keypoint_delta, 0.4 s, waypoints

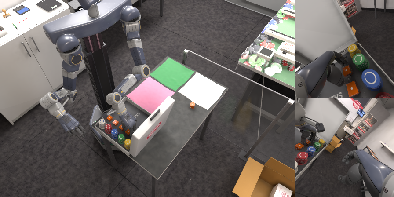R -394 1103 599, 20 97 -16, 73 -26 -63, 45, tips 15 16 125, 24 77 126, 7 77 126, -10 40 66, -21 39 59. L -143 1233 676, -4 99 -10, -79 3 62, 40, tips 15 -19 125, 24 -75 126, 6 -74 125, -10 -40 66, -22 -39 60. Base. Camera 1284, -2 80 60, 100 2 0

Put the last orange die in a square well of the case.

R500500500497501503504499497t500500500i500500500m500500500r500500500l500500500 L535453535503502510499500492t500501500i500499500m500499500r500500500l501499500 B500500500
